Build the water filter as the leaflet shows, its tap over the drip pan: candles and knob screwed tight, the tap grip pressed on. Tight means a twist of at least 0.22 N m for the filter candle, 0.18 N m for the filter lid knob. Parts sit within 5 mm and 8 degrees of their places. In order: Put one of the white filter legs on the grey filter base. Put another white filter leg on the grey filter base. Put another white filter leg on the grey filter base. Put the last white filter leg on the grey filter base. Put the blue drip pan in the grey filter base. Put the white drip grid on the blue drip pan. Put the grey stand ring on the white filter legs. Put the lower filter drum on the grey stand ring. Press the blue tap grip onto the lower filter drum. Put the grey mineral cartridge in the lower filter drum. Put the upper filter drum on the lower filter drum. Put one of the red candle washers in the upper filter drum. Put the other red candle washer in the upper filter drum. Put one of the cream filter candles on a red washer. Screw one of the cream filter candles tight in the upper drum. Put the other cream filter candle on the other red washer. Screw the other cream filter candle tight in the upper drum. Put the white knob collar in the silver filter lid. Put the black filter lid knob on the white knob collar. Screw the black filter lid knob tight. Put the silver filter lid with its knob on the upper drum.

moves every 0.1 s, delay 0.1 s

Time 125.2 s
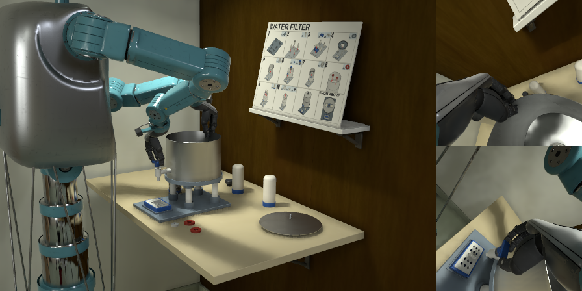C513 R449611660520597511454500589028t514526623i526575626m506563624e494531585 L489598701500600500449500414000t516461623i523449624m508450624e406562695

R501504501
Li499509496m502511494
R499504501
R499504500t507527491i495473492
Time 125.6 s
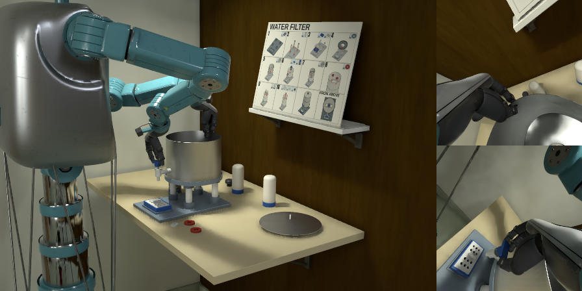C513 R449611660520597511454500589028t514526623i526575626m506563624e494531586 L490598700500600500449500414000t514461623i523449625m502450625e406562695

R499504499
R500504499
R501504499
R502504499
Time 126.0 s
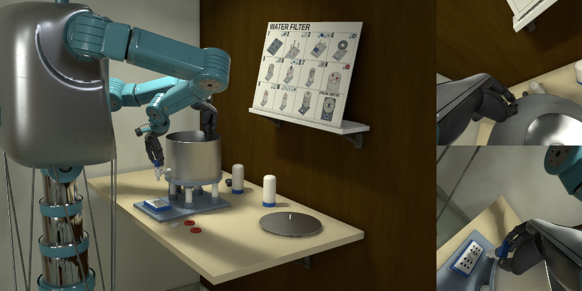C513 R449611660521597511454500589028t515526624i525575626m506563624e494531585 L489598700500600500449500414000t515461623i524450624m502450625e406562695

R502504500
hold
R500504501 Lt502477490m503512493
hold
